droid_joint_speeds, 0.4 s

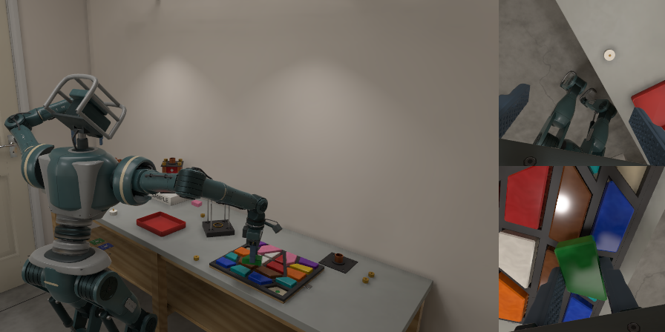R joints 63 122 -90 98 -77 66 53, 151 -641 77, 0 2 -100, -99 -17 0, 39. L joints 136 59 -101 105 -59 111 -104, 369 287 373, 0 -1 -100, 46 -89 1, 110. Torso joints 373. Base. Camera -1044 -1010 764, 92 31 -26, 33 -94 4

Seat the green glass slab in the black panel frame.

[0.09, -0.20, -0.27, -1.04, 0.38, 0.06, -0.01, 0.73, 0.00, 0.01, 0.00, 0.01, 0.00, -0.01, 0.00, 0.00, 0.003, 0.000, 0.000, 0.000]
